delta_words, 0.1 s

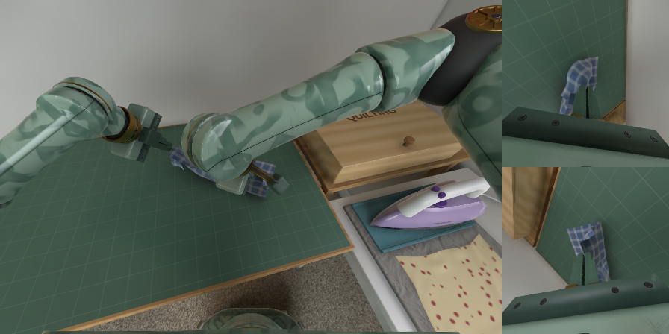R -3 350 266, 18 87 46, -32 50 -81, 2. L -225 351 350, 19 86 47, 31 -51 80, 1. Base. Head 0 52. Camera 1282, 0 78 62, 100 0 0

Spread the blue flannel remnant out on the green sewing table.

R left 7 down 21 near 18 tipnear 3 tipleft 1 open 1 L left 8 down 21 near 18 tipnear 4 tipleft 2 open 1 B500500500 E500500
